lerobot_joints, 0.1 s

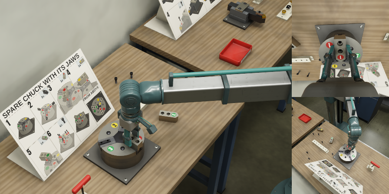R joints 48 90 190 175 0 -90 42, 603 -612 124, 0 0 -100, 100 1 0, 29. Torso joints 687. Base. Camera 1376 56 1390, -55 -43 -72, -61 79 -1
{"j1.pos": 47.9, "j2.pos": 89.6, "j3.pos": 190.1, "j4.pos": 174.6, "j5.pos": 0.1, "j6.pos": -89.6, "j7.pos": 41.8, "grip.pos": 30, "t1.pos": 687.0, "forward.pos": 0.0, "left.pos": 0.0, "turn_left.pos": 0.0}

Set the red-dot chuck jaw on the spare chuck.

{"j1.pos": 47.9, "j2.pos": 89.5, "j3.pos": 190.1, "j4.pos": 174.6, "j5.pos": 0.1, "j6.pos": -89.4, "j7.pos": 41.8, "grip.pos": 44, "t1.pos": 686.9, "forward.pos": -0.1, "left.pos": 0.0, "turn_left.pos": 0.0}
